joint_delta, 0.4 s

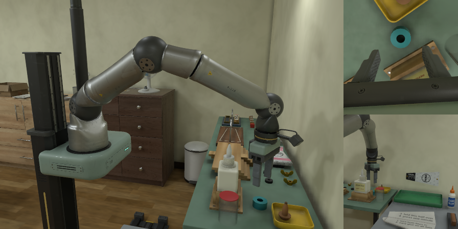R joints 28 57 40 74 -38 62 -133, 670 -58 99, -1 0 -100, -50 -87 0, 66. Torso joints 513. Camera 577 -810 466, -24 94 -23, 97 25 0

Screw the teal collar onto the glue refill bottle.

R494525485506487466508500
